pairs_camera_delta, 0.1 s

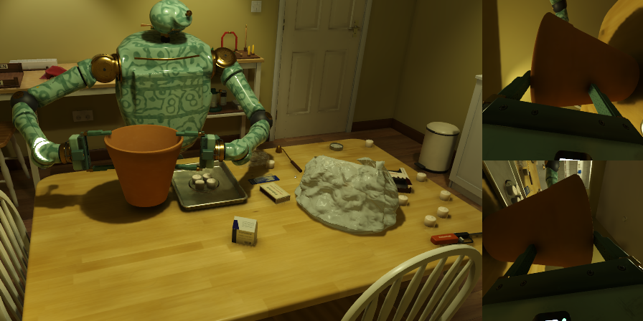R -436 -35 1423, 99 -7 10, -3 -94 -33, 107. L -212 -34 1457, -98 -3 -17, -9 94 34, 107. Base. Camera 810, 4 -90 -43

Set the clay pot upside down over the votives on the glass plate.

R: position x=+12 y=-26 z=+2 rotation rx=-8.5 ry=-0.1 rz=-5.3 grip=-3 | L: position x=-11 y=-28 z=-1 rotation rx=-10.1 ry=-1.2 rz=+1.6 grip=-3 | base forward=+0 left=+0 turn_left=+0.0
